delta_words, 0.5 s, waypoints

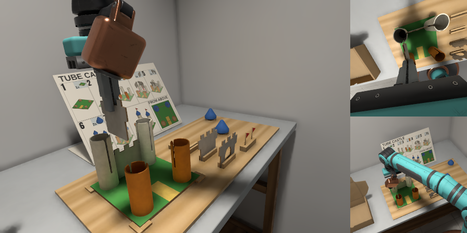R -128 91 370, 0 100 0, 70 -1 71, 2. Camera 313, -2 32 95, 100 7 0

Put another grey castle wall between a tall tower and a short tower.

R left 6 down 78 near 6 ccw 3 close 2
